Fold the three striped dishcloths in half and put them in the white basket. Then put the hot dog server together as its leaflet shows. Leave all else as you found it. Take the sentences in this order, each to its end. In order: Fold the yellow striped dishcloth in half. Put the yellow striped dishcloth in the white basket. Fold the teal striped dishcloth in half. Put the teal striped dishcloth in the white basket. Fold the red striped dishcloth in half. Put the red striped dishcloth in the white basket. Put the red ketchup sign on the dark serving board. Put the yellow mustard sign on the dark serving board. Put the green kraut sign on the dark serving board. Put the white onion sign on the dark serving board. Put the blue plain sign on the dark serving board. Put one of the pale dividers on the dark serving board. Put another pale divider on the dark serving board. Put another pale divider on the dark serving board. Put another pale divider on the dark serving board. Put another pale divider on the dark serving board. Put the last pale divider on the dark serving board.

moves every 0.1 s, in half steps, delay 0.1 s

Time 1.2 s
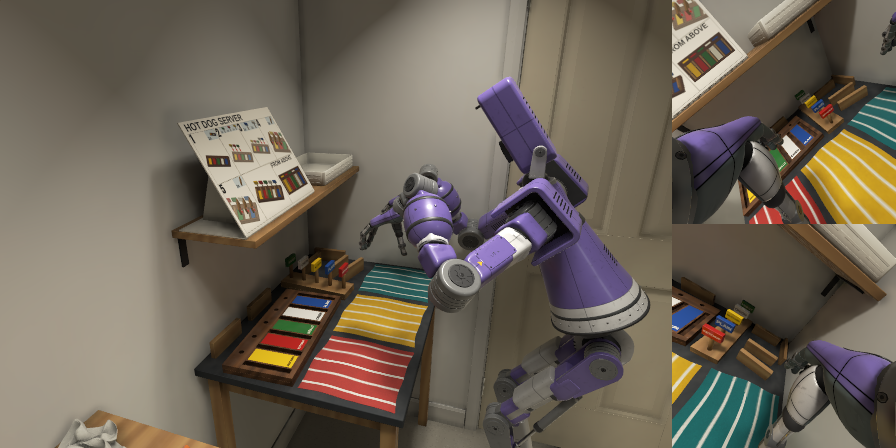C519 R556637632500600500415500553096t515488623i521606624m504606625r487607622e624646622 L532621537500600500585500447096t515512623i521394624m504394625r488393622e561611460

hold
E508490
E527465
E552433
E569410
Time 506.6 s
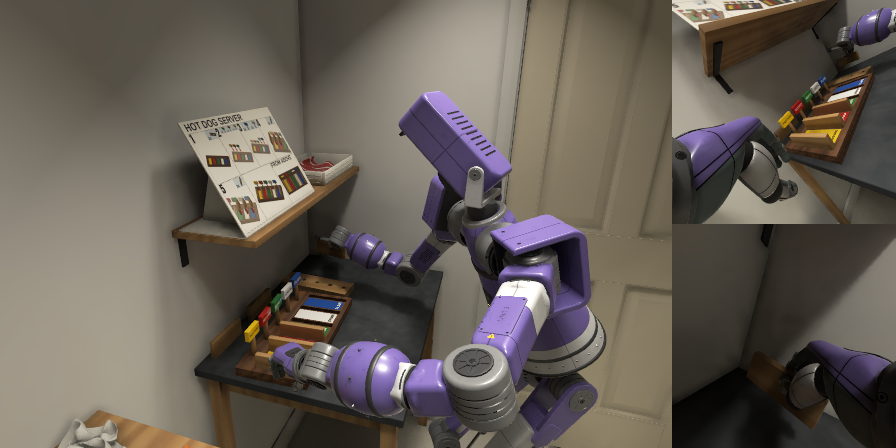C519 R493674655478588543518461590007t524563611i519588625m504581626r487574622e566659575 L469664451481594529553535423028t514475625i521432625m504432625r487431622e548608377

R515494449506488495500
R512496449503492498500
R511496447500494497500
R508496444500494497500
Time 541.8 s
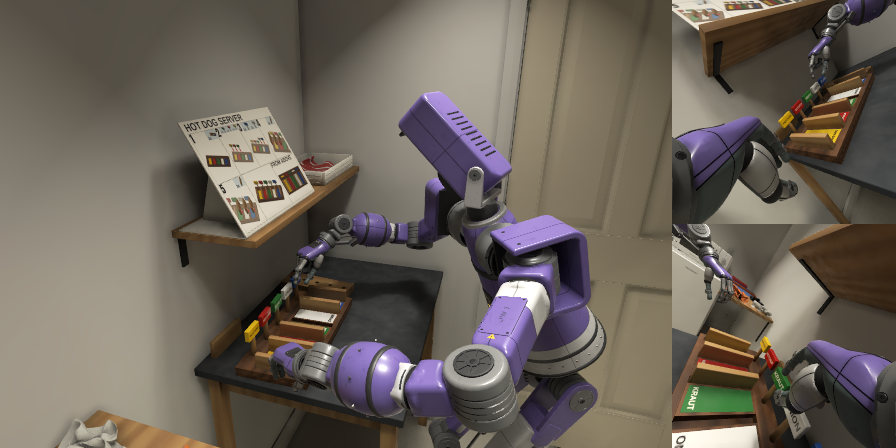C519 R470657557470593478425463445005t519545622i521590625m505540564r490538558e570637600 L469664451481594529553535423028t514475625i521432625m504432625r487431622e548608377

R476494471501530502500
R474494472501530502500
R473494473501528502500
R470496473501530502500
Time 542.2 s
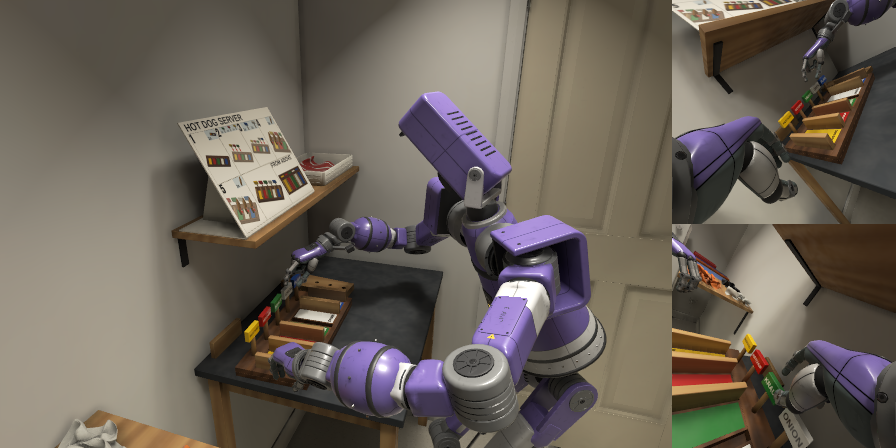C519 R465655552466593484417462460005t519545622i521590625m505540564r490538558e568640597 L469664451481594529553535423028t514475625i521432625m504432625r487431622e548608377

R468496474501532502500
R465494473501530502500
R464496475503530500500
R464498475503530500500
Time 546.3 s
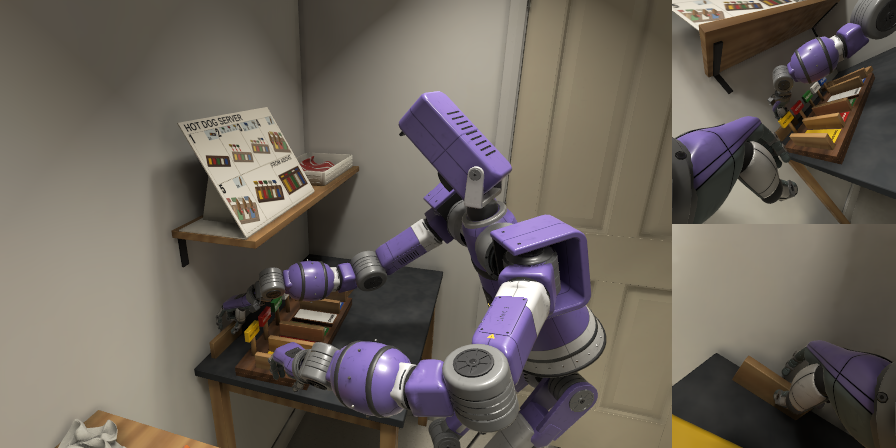C519 R418681528484598506409482538005t519545622i521590625m505540564r490538558e520640539 L469664451481594529553535423028t514475625i521432625m504432625r487431622e548608377

R500510500
R500510500
R500510500
R500510500
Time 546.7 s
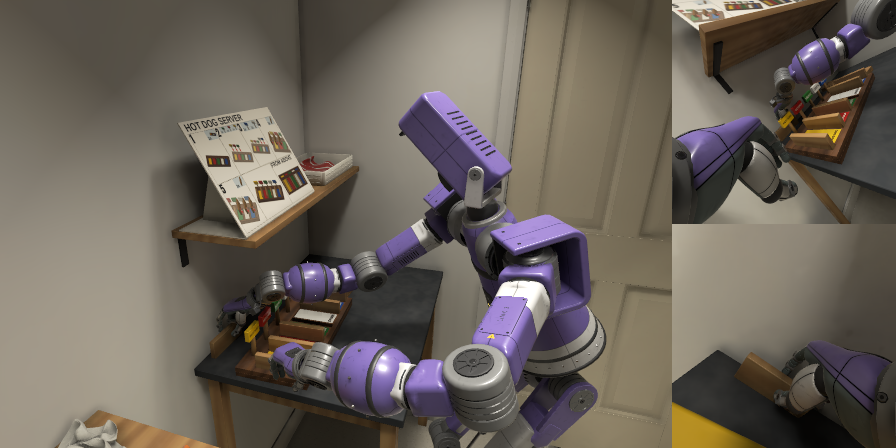C519 R418683528484598506409482538005t519545622i521590625m505540564r490538558e520640539 L469664451481594529553535423028t514475625i521432625m504432625r487431622e548608377

R500508500
hold
R500502500
hold
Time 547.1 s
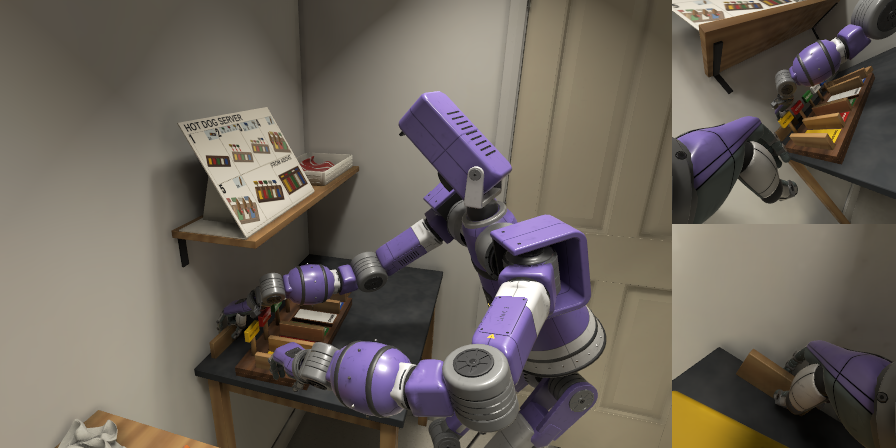C519 R418685528484598506409482538005t519545622i521590625m505540564r490538558e520641538 L469664451481594529553535423028t514475625i521432625m504432625r487431622e548608377

hold
hold
Rt501507497
hold
hold
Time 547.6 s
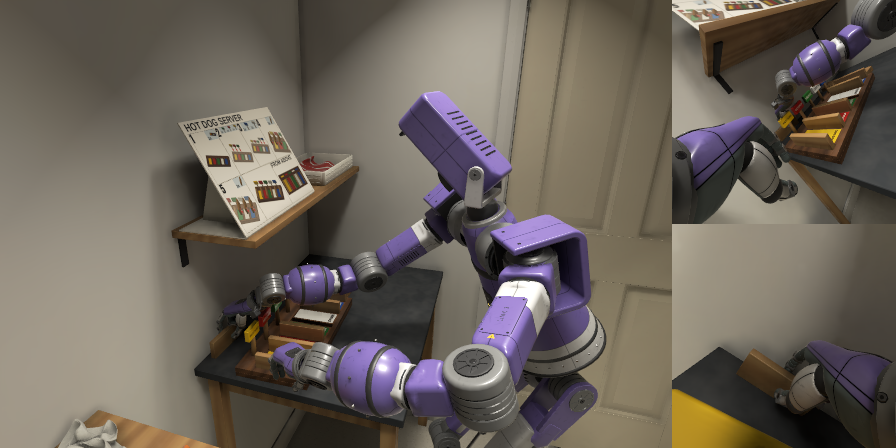C519 R418685528484598506409482538002t520548621i521590625m505540564r490538558e520641538 L469664451481594529553535423028t514475625i521432625m504432625r487431622e548608377

hold
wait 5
Rt501506497i500492501
Ri501494501
Ri501494501
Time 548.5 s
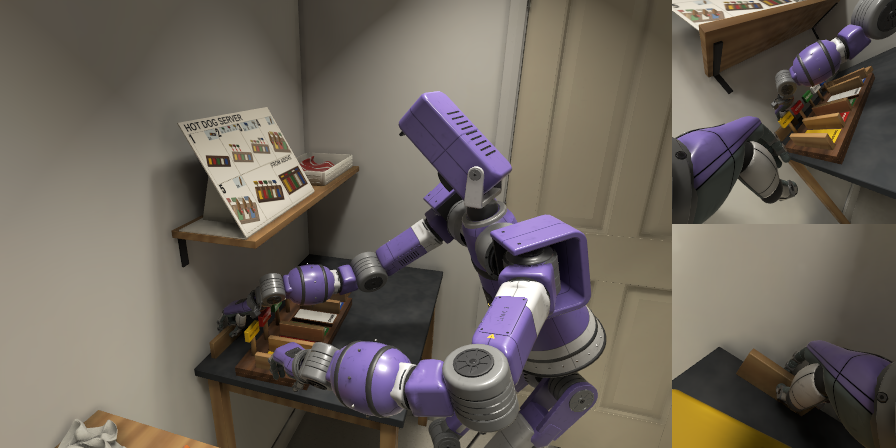C519 R418685528484598506409482538000t521556618i521585626m505540564r490538558e520641538 L469664451481594529553535423028t514475625i521432625m504432625r487431622e548608377

Ri501494501
Rt500503498i501493500
Rt499504497
Rt498505496
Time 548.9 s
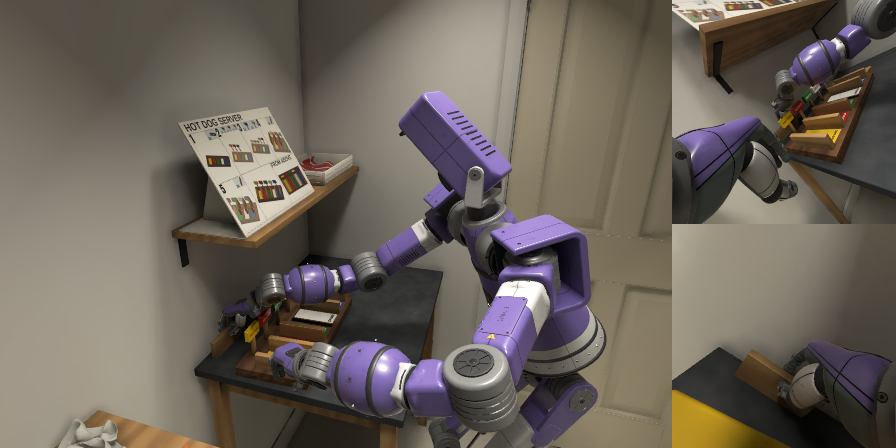C519 R418685528484598506409482538000t521556617i523582626m505540564r490538558e520641538 L469664451481594529553535423028t514475625i521432625m504432625r487431622e548608377

Rt498506495
Rt498507495
Rt498506496
hold
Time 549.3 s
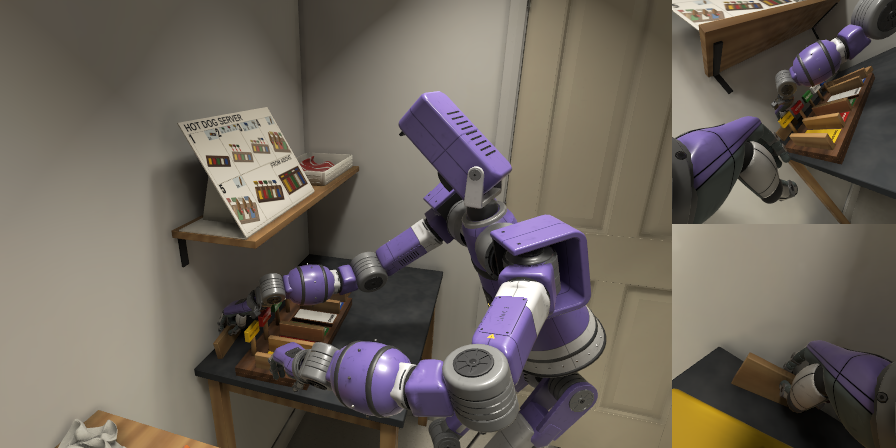C519 R418685528484598506409482538000t518558615i523583626m505540564r490538558e520641538 L469664451481594529553535423028t514475625i521432625m504432625r487431622e548608377

hold
R502492499
R506486498
R509480498
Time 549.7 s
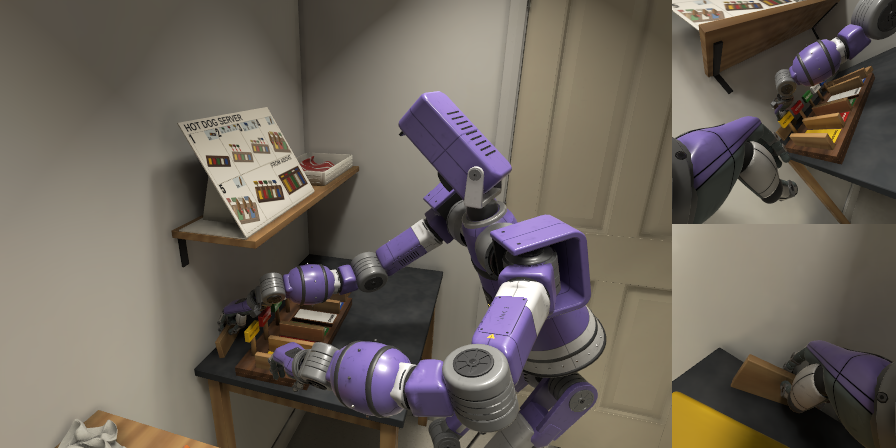C519 R418684528483598506409482538000t517558615i523583626m505541564r490538558e521641539 L469664451481594529553535423028t514475625i521432625m504432625r487431622e548608377

R510474497
R512470496
R512468496
R512468496501500502500
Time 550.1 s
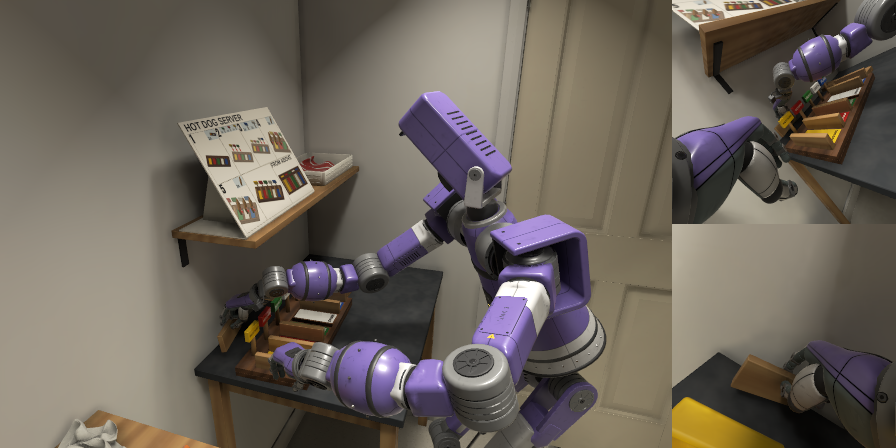C519 R421678527483598506409482538000t517558615i523583626m505541564r490538558e522643540 L469664451481594529553535423028t514475625i521432625m504432625r487431622e548608377

R513466498504502505500
R513468498503504508500e506508518
R513468498504506509500e506506518
R514468499507506512500
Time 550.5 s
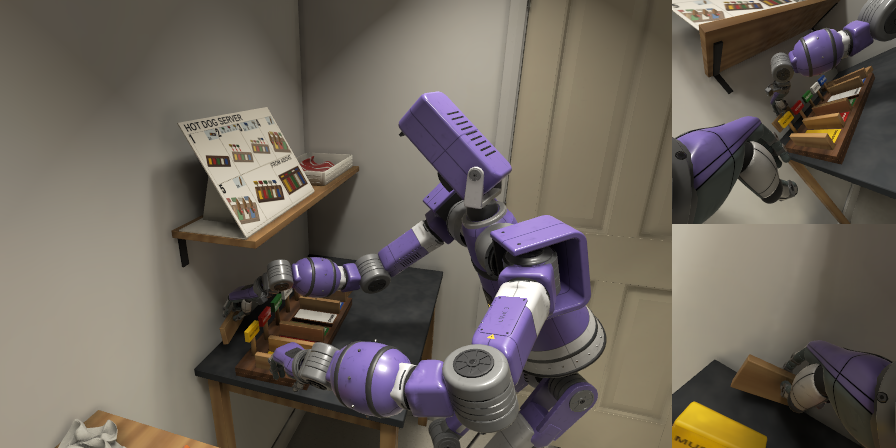C519 R423671526478597510411476540000t517558615i523583626m505541564r490538558e524644543 L469664451481594529553535423028t514475625i521432625m504432625r487431622e548608377

R513468498505508514500
R513474498505508514500
R510476497504506512500
R507484500504504509500
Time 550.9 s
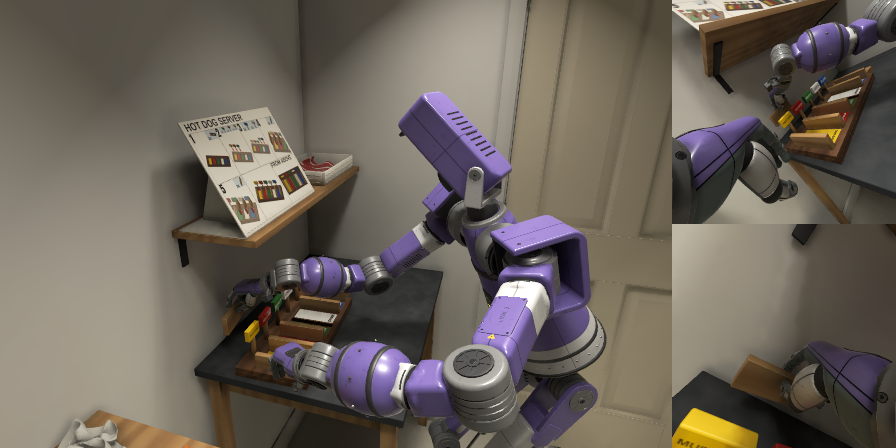C519 R426664526469594515416466543000t517558615i523583626m505541564r490538558e526647544 L469664451481594529553535423028t514475625i521432625m504432625r487431622e548608377

R506490501505502506500
R503496500
hold
hold
R504490499500500503500
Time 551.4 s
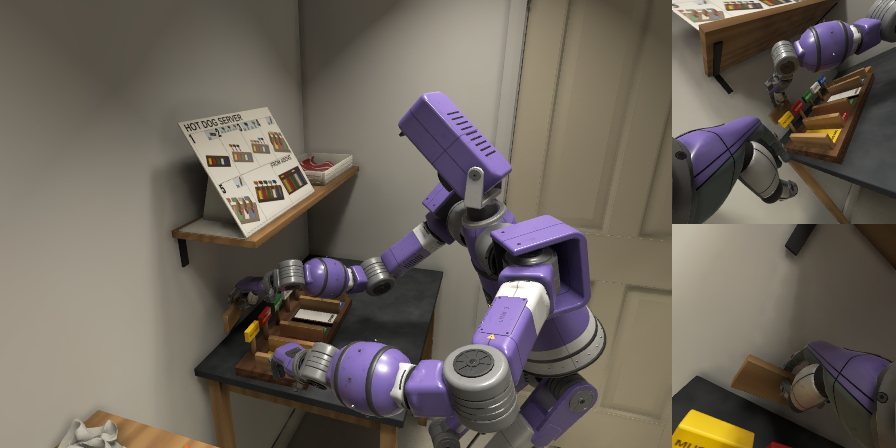C519 R426663526467593517418463543000t517558615i523583626m505541564r490538558e527648544 L469664451481594529553535423028t514475625i521432625m504432625r487431622e548608377

R512478499500498507500
R519468499502496509500
R524464499501494512500
R527462503501492512500
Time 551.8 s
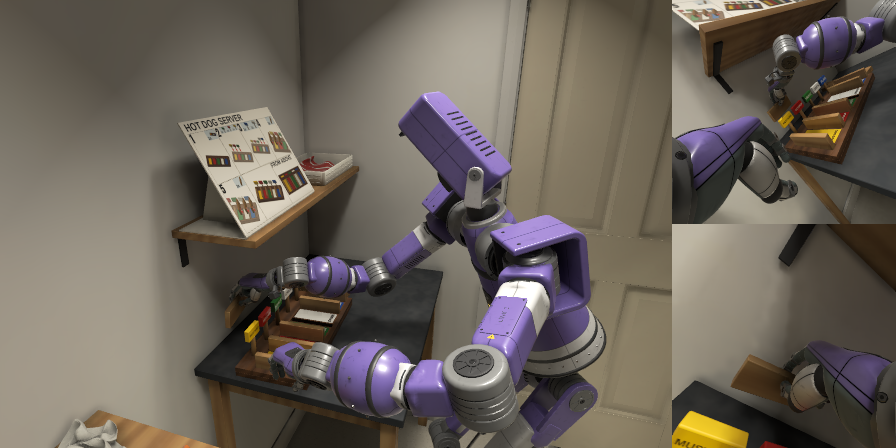C519 R429659526463591517419459542000t517558615i523583626m505541564r490538558e528649546 L469664451481594529553535423028t514475625i521432625m504432625r487431622e548608377

R530466503502490509500
R531472502500488507500
R533482501501488504500e521508535
R532490503501486502500
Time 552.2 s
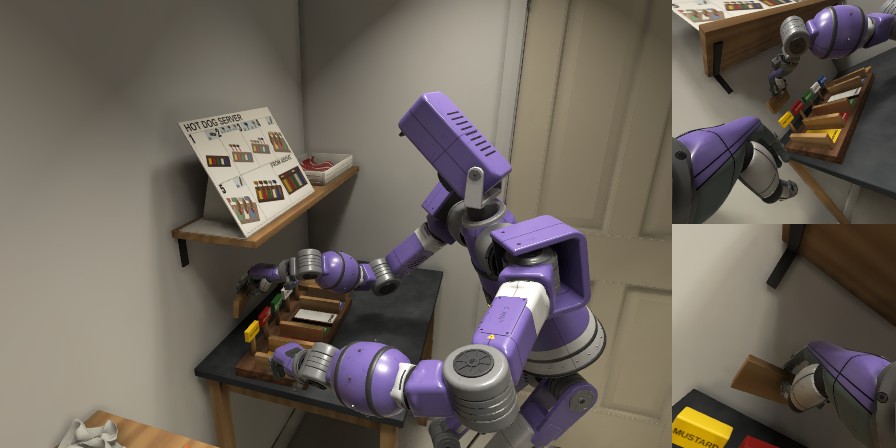C519 R436651526454588513419452534000t517558615i523583626m505541564r490538558e534652554 L469664451481594529553535423028t514475625i521432625m504432625r487431622e548608377

R534494505500484497500
R536494508499482498500
R538492507499482498500
R539494509500480497500
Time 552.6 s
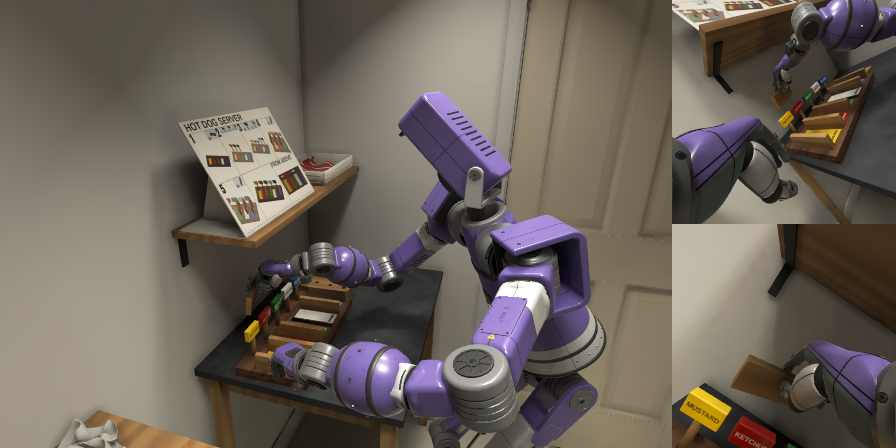C519 R442649527453588509416453525000t517558615i523583626m505541564r490538558e538653560 L469664451481594529553535423028t514475625i521432625m504432625r487431622e548608377

R538496511500480497500
R537498513500480497500
R536498511500478497500
R534498512500478497500
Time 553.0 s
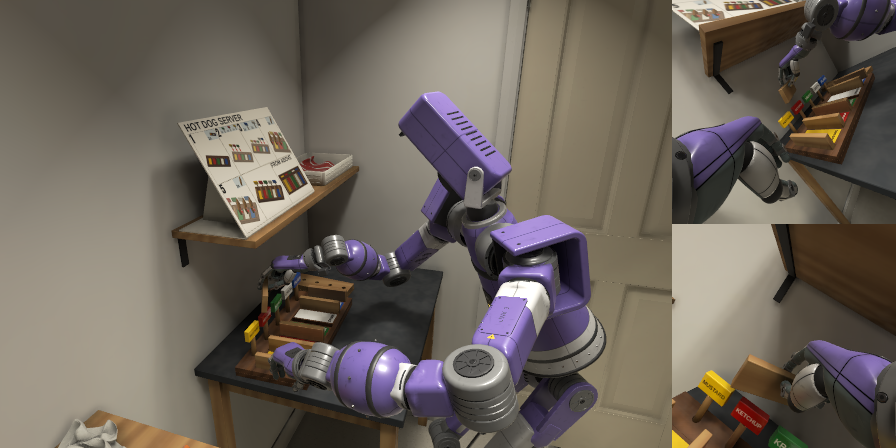C519 R452649529454589501412454510000t517558615i523583626m505541564r490538558e546653572 L469664451481594529553535423028t514475625i521432625m504432625r487431622e548608377

R530498513499480498500
R528498514499482498500e530480550
R528500514500482497500
R528500514500480497500
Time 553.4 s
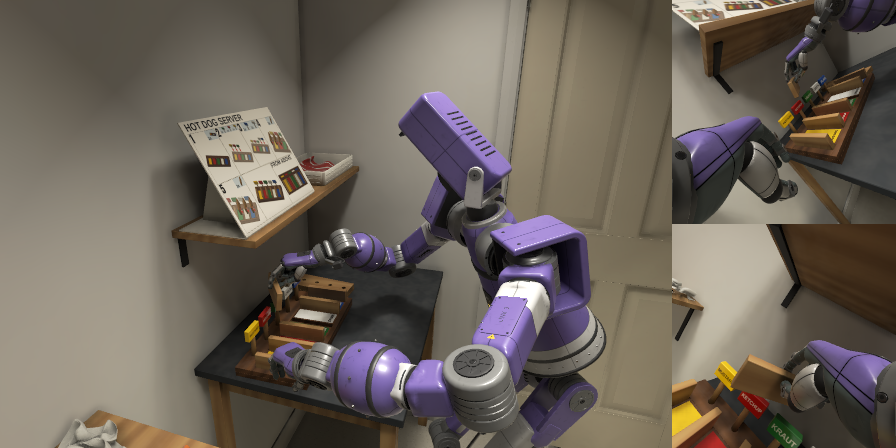C519 R458648532456589494410456497000t517558615i523583626m505541564r490538558e553649582 L469664451481594529553535423028t514475625i521432625m504432625r487431622e548608377

R526502515500480497500
R526502515502482499500
R526502515500482500500
R526502515500480497500
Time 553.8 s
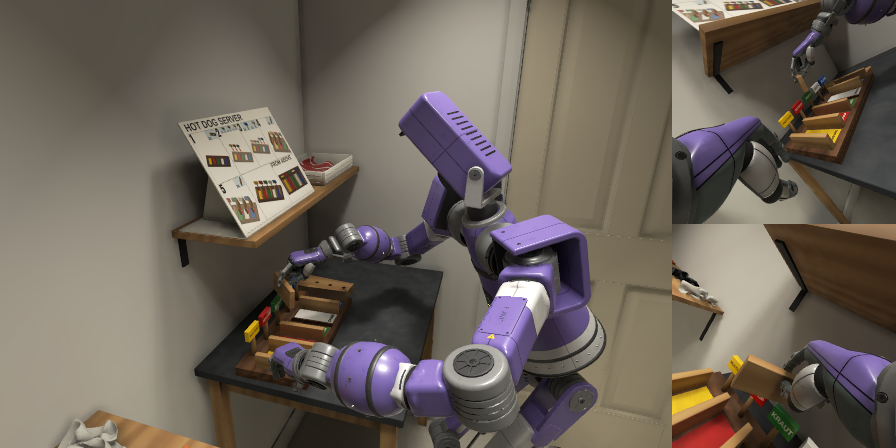C519 R464649535458590489411457483000t517558615i523583626m505541564r490538558e560643592 L469664451481594529553535423028t514475625i521432625m504432625r487431622e548608377

R525502517500480497500
R525502517500482497500
R525504517500482497500
R522504516502480499500
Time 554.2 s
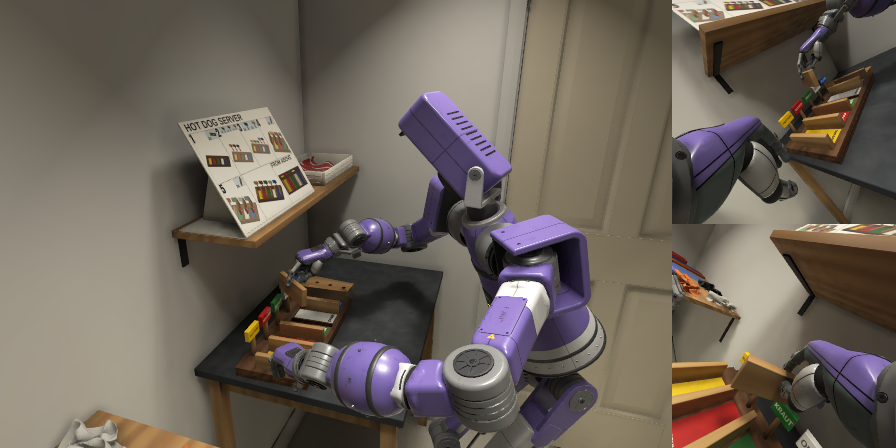C519 R470649538462591484414458471000t517558615i523583626m505541564r490538558e566634601 L469664451481594529553535423028t514475625i521432625m504432625r487431622e548608377

R520504517502480499500
R519506516500482497500
R516506515500482497500
R515506516502480499500
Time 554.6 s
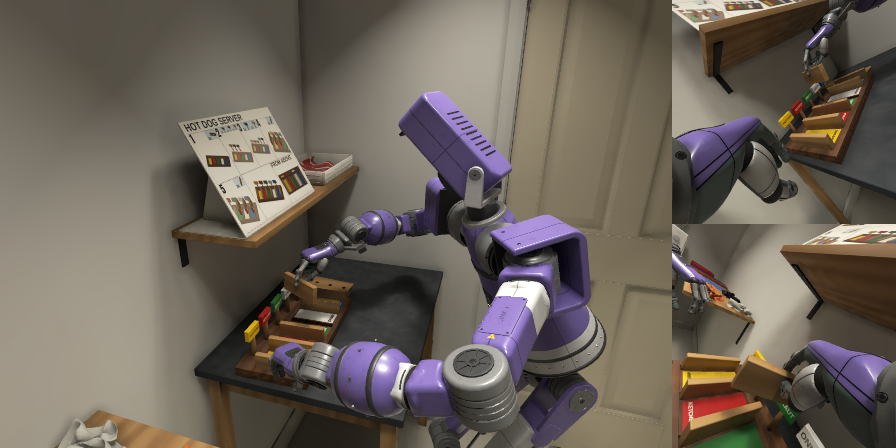C519 R475651541466592479418460458000t517558615i523583626m505541564r490538558e570622608 L469664451481594529553535423028t514475625i521432625m504432625r487431622e548608377

R514506515502480499500
R511506514502482499500
R509508516502482499500
R508512517503480498500
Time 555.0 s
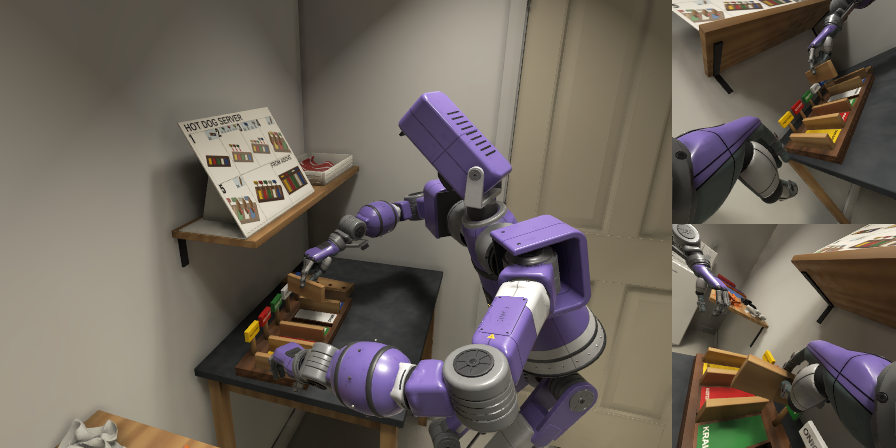C519 R477652544469592476425461446000t517558615i523583626m505541564r490538558e570608612 L469664451481594529553535423028t514475625i521432625m504432625r487431622e548608377

R503514518503478498500
R503518518503478498500
R504524515503478498500
R502526513503478498500
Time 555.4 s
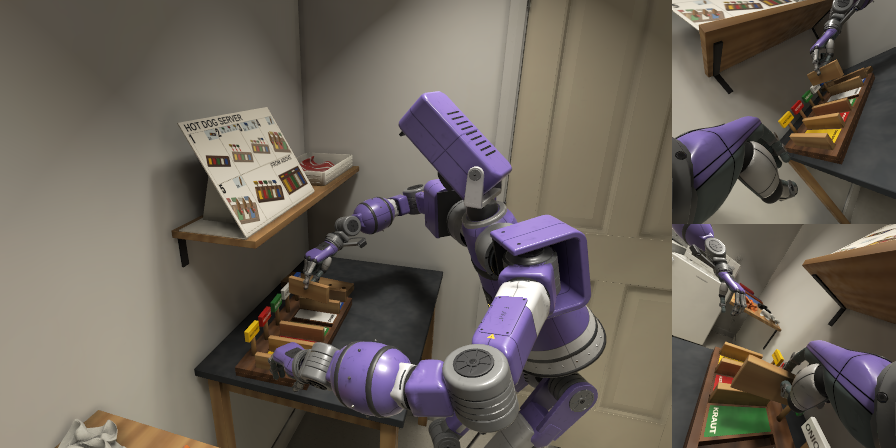C519 R479656548475593474434464434000t517558615i523583626m505541564r490538558e570611611 L469664451481594529553535423028t514475625i521432625m504432625r487431622e548608377

R501528514502480499500
R500532513502482499500
R499534508502486499500
R498536504502490499500
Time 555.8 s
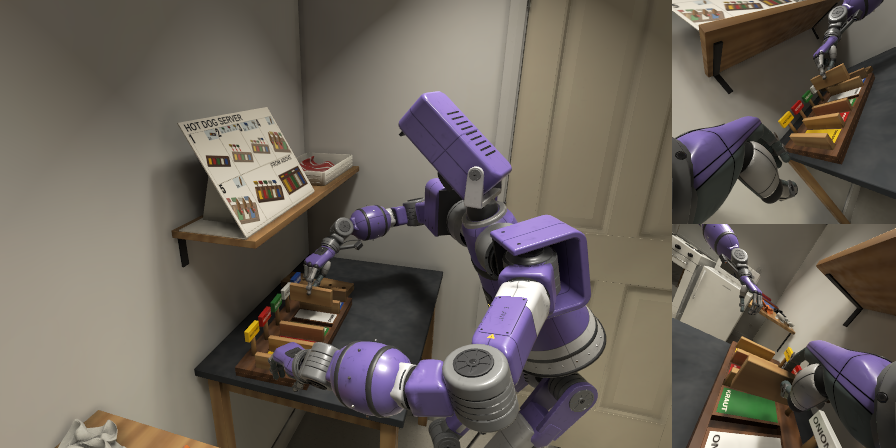C519 R479662551480594472444465425000t517558615i523583626m505541564r490538558e569621608 L469664451481594529553535423028t514475625i521432625m504432625r487431622e548608377

R496538505502494499500
R496538505500496500500
R495534504
R498528501500498500500
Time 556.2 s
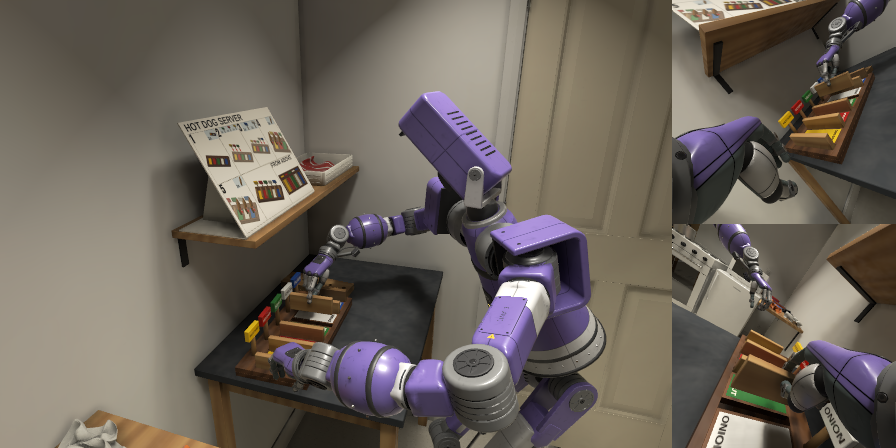C519 R478670552482594471447466422000t517558615i523583626m505541564r490538558e568626605 L469664451481594529553535423028t514475625i521432625m504432625r487431622e548608377

R498518501
R498510501
hold
hold
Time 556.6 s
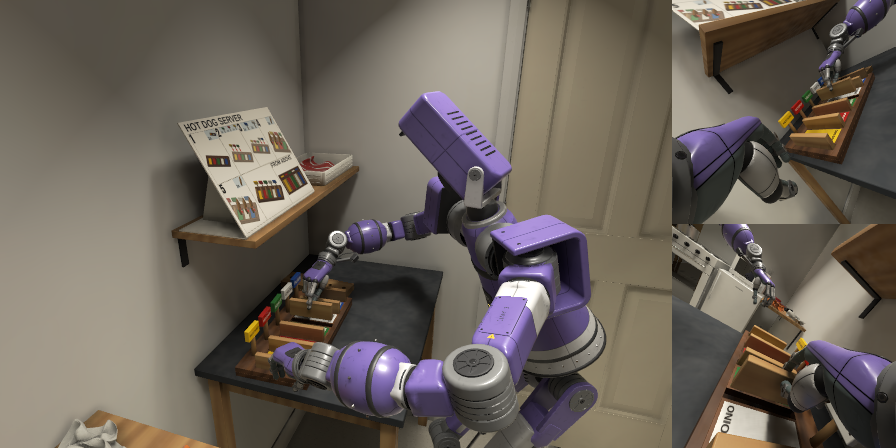C519 R478674552482594471448466422000t517558615i523583626m505541564r490538558e567629604 L469664451481594529553535423028t514475625i521432625m504432625r487431622e548608377

hold
hold
R500502500
hold
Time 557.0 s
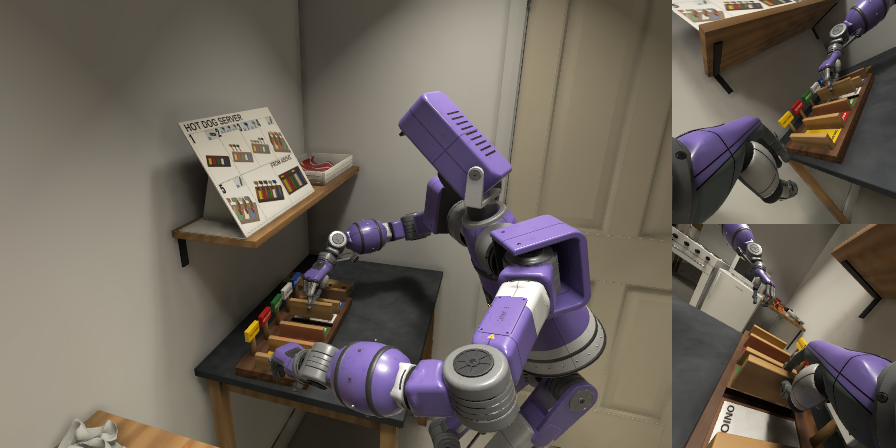C519 R478674552482594471448466422000t517558615i523583626m505541564r490538558e567629604 L469664451481594529553535423028t514475625i521432625m504432625r487431622e548608377

R500504500500502500500
R500506500
R503506500
R503506500
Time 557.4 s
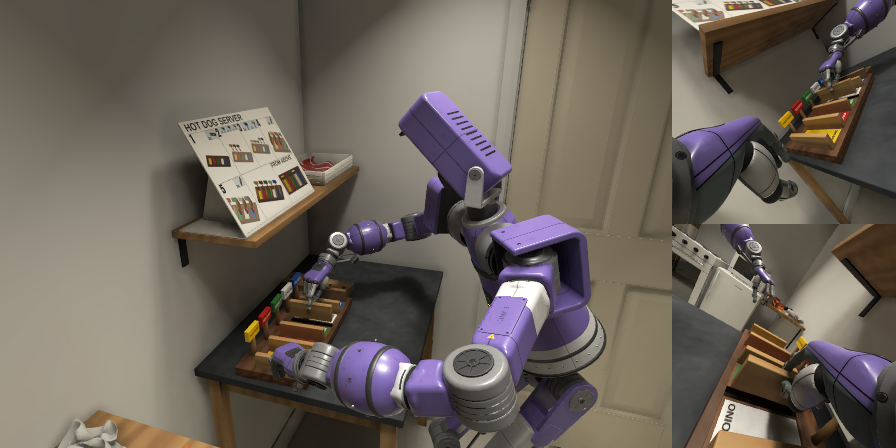C519 R478676552482594471447466422000t517558615i523583626m505541564r490538558e568630604 L469664451481594529553535423028t514475625i521432625m504432625r487431622e548608377

R500506500500502500500
R500508500
R500508500
R500506500
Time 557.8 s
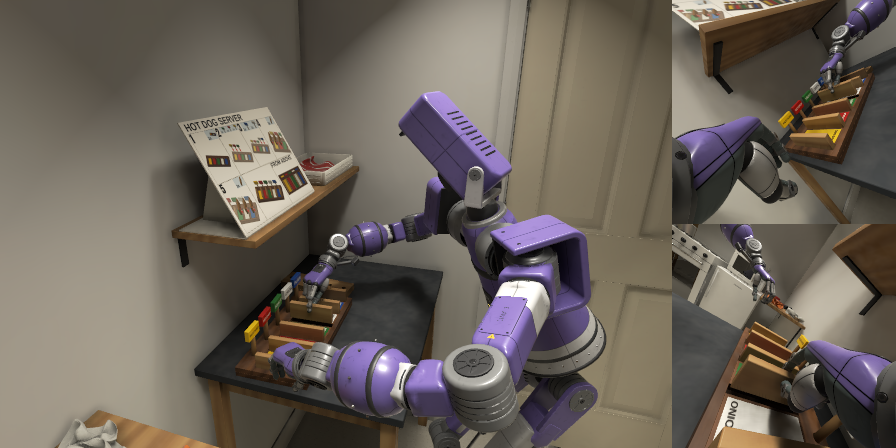C519 R478677552481594472447466423000t517558615i523583626m505541564r490538558e568630603 L469664451481594529553535423028t514475625i521432625m504432625r487431622e548608377

R500506500
R500506500
R500506500
R500506500
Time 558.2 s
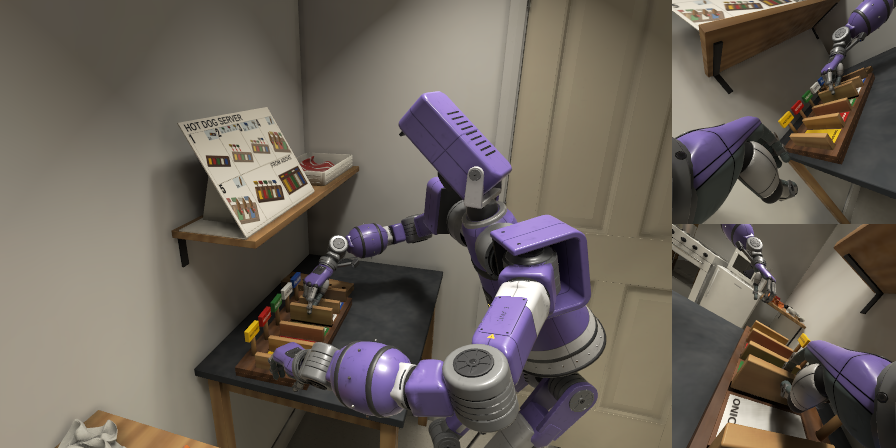C519 R478679552481594472447466423000t517558615i523583626m505541564r490538558e568632603 L469664451481594529553535423028t514475625i521432625m504432625r487431622e548608377

R500506500
R500506500
R500506500
R500506500
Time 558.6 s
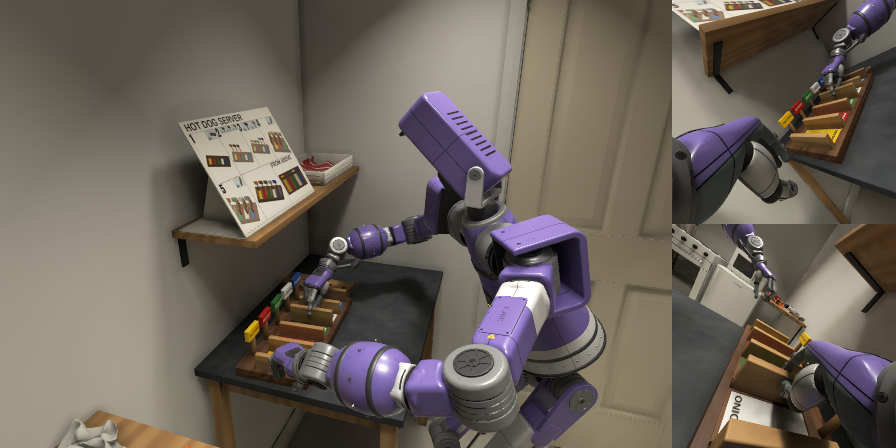C519 R478680552481594472447466423000t517558615i523583626m505541564r490538558e568632602 L469664451481594529553535423028t514475625i521432625m504432625r487431622e548608377

R500506500
R500508500
R500508500
R500506500
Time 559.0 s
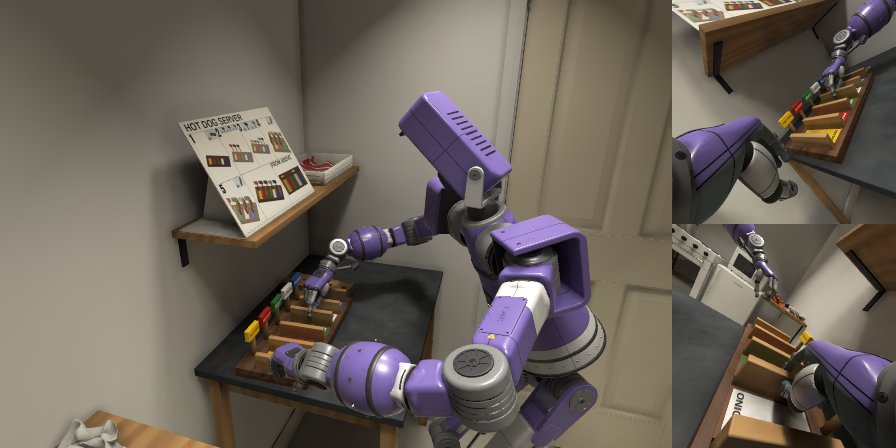C519 R478682552481594472447466423000t517558615i523583626m505541564r490538558e568633602 L469664451481594529553535423028t514475625i521432625m504432625r487431622e548608377

R500506500
R500506500
R500504500
R500504500
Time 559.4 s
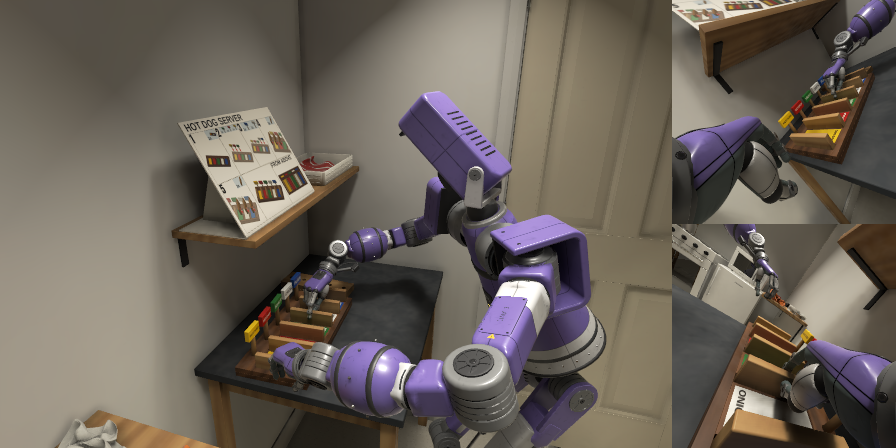C519 R478683552481594472447466423000t517558615i523583626m505541564r490538558e568634601 L469664451481594529553535423028t514475625i521432625m504432625r487431622e548608377

hold
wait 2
Rt497491505i500507500
Rt496486507i500509500
Rt495483507i500509499
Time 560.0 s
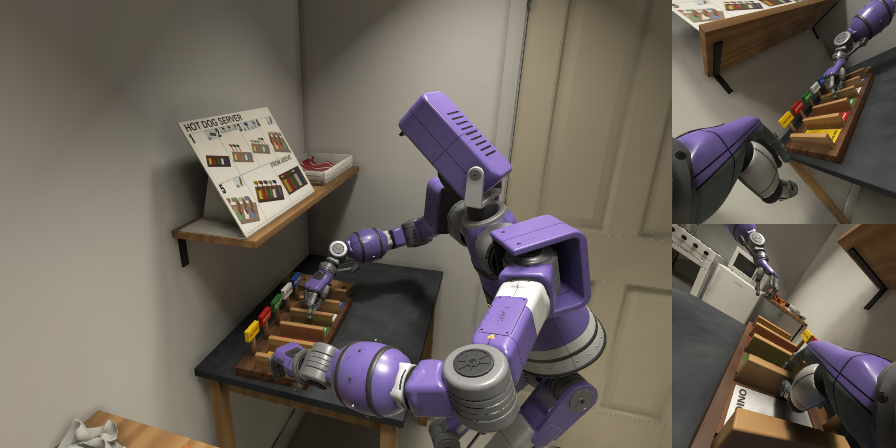C519 R478683552481594472447466423000t516555617i523586626m505541564r490538558e568634601 L469664451481594529553535423028t514475625i521432625m504432625r487431622e548608377

R500502500t498494503i499503499
Rt500502500i498499500
Rt501504499i498498500
Ri499498500
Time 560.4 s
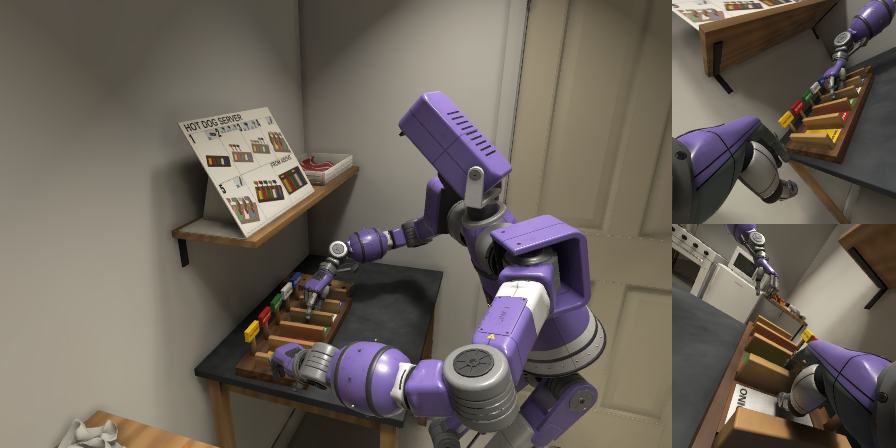C519 R478684552481594472447466423005t513546621i522591626m505540564r490538558e568635601 L469664451481594529553535423028t514475625i521432625m504432625r487431622e548608377

Rt501501500
hold
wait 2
R500486500e500484510
R500470500
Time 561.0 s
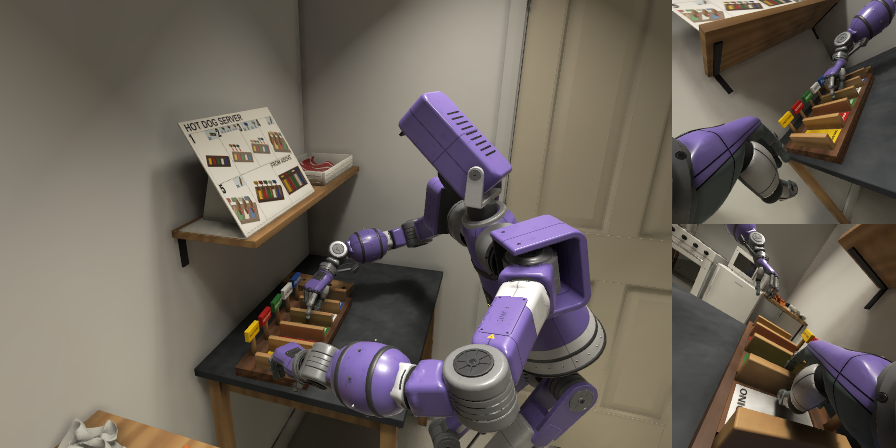C519 R478683552481594472447466423002t514548621i521589626m505540564r490538558e568633602 L469664451481594529553535423028t514475625i521432625m504432625r487431622e548608377

R500456500
R503450500
R508446501
R513450500
